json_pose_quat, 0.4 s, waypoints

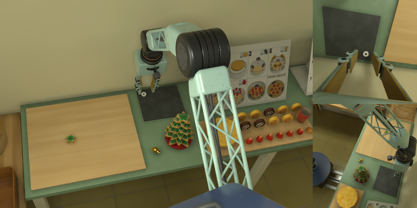R 962 49 75, 12 0 -99, 0 100 0, 50. Base. Camera -92 374 1424, 57 -21 -80, -24 -97 8
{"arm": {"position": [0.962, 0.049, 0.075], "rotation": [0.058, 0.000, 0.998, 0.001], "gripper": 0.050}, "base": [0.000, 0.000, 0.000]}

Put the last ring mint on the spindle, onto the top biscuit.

{"arm": {"position": [0.975, 0.053, 0.034], "rotation": [0.062, 0.000, 0.998, 0.001], "gripper": 0.035}}
